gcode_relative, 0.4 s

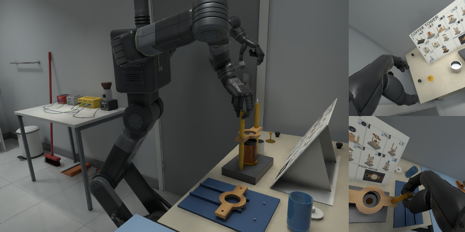R 402 -134 257, 1 1 -100, 69 -73 0, 8, tips 10 37 123, 24 57 124, 6 63 125, -10 41 57, -21 40 52. L 450 290 416, 0 0 -100, -95 30 0, 70, tips 15 -4 124, 24 -89 126, 6 -90 126, -10 -40 66, -22 -39 59. Base. Camera 369 -1037 503, -23 94 -27, 97 23 -5

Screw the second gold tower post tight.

T1 G91 G1 X0.6 Y0.5 Z-1.0 A-0.1 B0.0 C-20.7 S0.0
T1 M100 (thumb) 2.9 1.0 -0.9
T1 M100 (middle) -0.3 -1.1 -0.9
T1 M100 (ring) 0.2 1.4 -0.5
T1 M100 (little) -0.4 1.1 -0.9
T2 G91 G1 X0.0 Y0.0 Z0.0 A0.0 B0.0 C0.0 S70.5
